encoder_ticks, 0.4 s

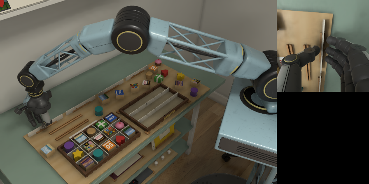R joints -22 67 -12 60 10 49 32, 920 233 55, 9 -4 -100, 93 -34 10, 14, tips 0 -20 176, 30 18 178, 0 17 178, -30 17 178. Torso joints 558. Base. Camera 170 917 987, 30 -72 -63, -92 -40 2
1797,2815,1910,2735,2163,2604,2408,14,0,-20,176,30,18,178,0,17,178,-30,17,178,558,0,0,2048

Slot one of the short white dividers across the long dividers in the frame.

1796,2827,1910,2736,2163,2585,2412,14,0,-19,176,30,18,178,0,18,178,-30,17,178,558,0,0,2048
